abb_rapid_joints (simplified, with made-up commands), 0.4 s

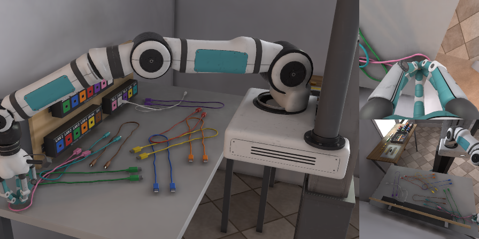R joints -26 78 40 -1 64 -23, 710 318 28, -3 -3 -100, 65 76 -4, 8, tips 0 -11 147, 11 -3 148, 7 10 147, -7 10 147, -12 -4 147. Torso joints 731. Base. Camera -5 1069 707, 29 -86 -41, -94 -33 3
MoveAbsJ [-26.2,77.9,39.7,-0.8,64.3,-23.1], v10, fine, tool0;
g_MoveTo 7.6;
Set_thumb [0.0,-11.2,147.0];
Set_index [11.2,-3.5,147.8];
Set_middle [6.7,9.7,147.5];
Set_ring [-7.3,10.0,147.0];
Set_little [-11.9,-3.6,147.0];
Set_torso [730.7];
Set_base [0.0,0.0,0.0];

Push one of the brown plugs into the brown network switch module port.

MoveAbsJ [-26.2,80.0,37.7,-0.8,64.2,-23.0], v30, fine, tool0;
g_MoveTo 0.0;
Set_thumb [0.0,-4.3,146.5];
Set_index [0.9,-0.4,147.9];
Set_middle [0.8,1.2,147.7];
Set_ring [-2.0,2.5,147.2];
Set_little [-3.2,-1.2,147.2];
Set_base [0.0,-0.2,0.0];
